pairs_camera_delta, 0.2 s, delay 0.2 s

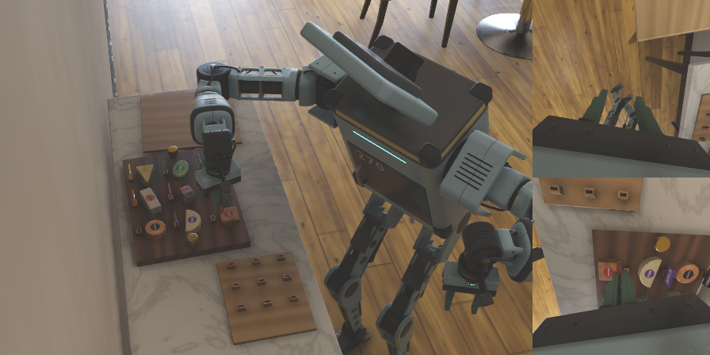R -127 68 1864, -2 73 68, -87 33 -37, 3. L 437 288 1548, -1 73 68, -99 -12 11, 48. Base. Camera 1441, 1 -73 -68

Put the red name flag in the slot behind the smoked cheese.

R: position x=-22 y=-4 z=+32 rotation rx=+0.2 ry=+11.5 rz=+10.8 grip=-3 | L: position x=+0 y=+0 z=+0 | base forward=+0 left=+0 turn_left=+0.0
